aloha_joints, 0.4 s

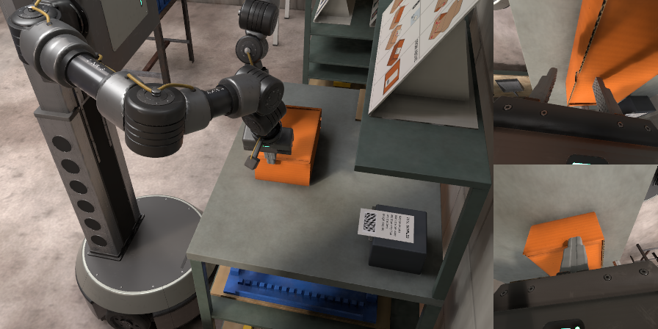R joints 86 35 -100 97 -60 6 60, 531 -162 907, -1 36 -93, -100 -3 0, 0. L joints 84 10 -100 104 -58 -21 87, 481 -41 902, 20 -37 -91, 98 1 21, 60. Torso joints 763. Base. Camera 734 -1055 1725, -21 71 -67, 97 25 -4
[1.469, 0.171, -1.750, 1.819, -1.016, -0.359, 1.520, 0.55, 1.505, 0.605, -1.737, 1.694, -1.054, 0.102, 1.055, 0.00, 0.763, 0.000, 0.000, 0.000]

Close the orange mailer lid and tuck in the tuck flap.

[1.493, 0.171, -1.733, 1.835, -1.040, -0.342, 1.545, 0.18, 1.523, 0.626, -1.726, 1.729, -1.061, 0.088, 1.059, 0.22, 0.763, 0.000, 0.000, 0.000]
